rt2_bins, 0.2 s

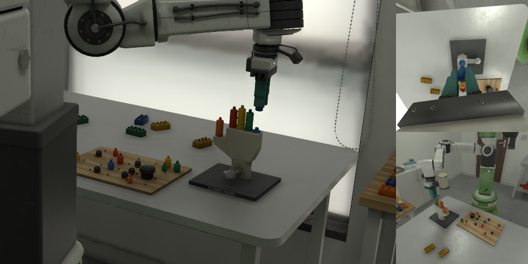R 814 -313 237, 0 0 -100, -98 21 0, 19. Base. Camera -857 -366 651, 95 12 -29, 15 -99 6

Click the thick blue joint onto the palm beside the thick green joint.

0 128 129 116 128 128 126 254 128 128 128
